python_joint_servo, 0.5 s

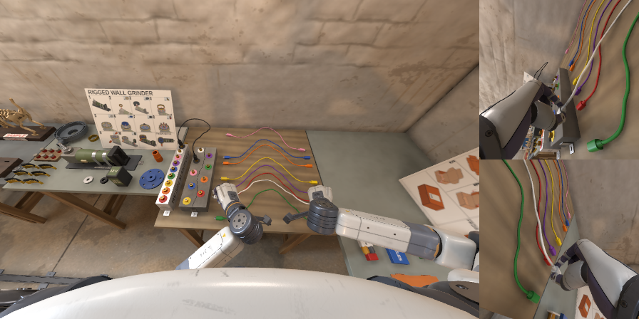R joints 27 61 -73 132 -5 -96 61, 379 -318 55, 1 -56 -83, 100 0 2, 4, tips 15 33 125, 16 58 126, 7 45 63, -10 42 57, -22 42 52. L joints -1 4 -55 115 -60 -96 31, 398 77 74, 24 56 -80, -96 1 -28, 2, tips 15 -35 124, 16 -59 125, 7 -44 63, -10 -42 57, -22 -41 51. Torso joints 810. Base. Head 0 52. Camera 125 0 655, 62 0 -78, 0 -100 0
right.servo_j([0.468, 1.063, -1.278, 2.307, -0.088, -1.683, 1.062])
right.gripper.move(0.004)
right.move_thumb(0.015, 0.033, 0.125)
right.move_index(0.016, 0.058, 0.126)
right.move_middle(0.007, 0.045, 0.063)
right.move_ring(-0.010, 0.042, 0.057)
right.move_little(-0.022, 0.042, 0.052)
left.servo_j([-0.014, 0.072, -0.956, 2.011, -1.055, -1.674, 0.547])
left.gripper.move(0.002)
left.move_thumb(0.015, -0.035, 0.124)
left.move_index(0.016, -0.059, 0.125)
left.move_middle(0.007, -0.044, 0.063)
left.move_ring(-0.010, -0.042, 0.057)
left.move_little(-0.022, -0.041, 0.051)
torso.move(0.810)
base.move(0.000, 0.000, 0.000)
head.move(0.000, 0.901)

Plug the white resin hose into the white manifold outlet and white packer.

right.servo_j([0.588, 1.113, -1.093, 2.330, 0.268, -1.492, 1.085])
right.gripper.move(0.000)
right.move_thumb(0.016, 0.041, 0.122)
right.move_index(0.017, 0.050, 0.123)
right.move_middle(0.007, 0.045, 0.064)
right.move_ring(-0.011, 0.043, 0.056)
right.move_little(-0.022, 0.041, 0.052)
left.servo_j([0.123, 0.213, -0.851, 2.253, -0.832, -1.502, 0.637])
left.gripper.move(0.000)
left.move_thumb(0.017, -0.053, 0.117)
left.move_index(0.019, -0.043, 0.118)
left.move_middle(0.007, -0.045, 0.063)
left.move_ring(-0.011, -0.043, 0.056)
head.move(-0.002, 0.900)
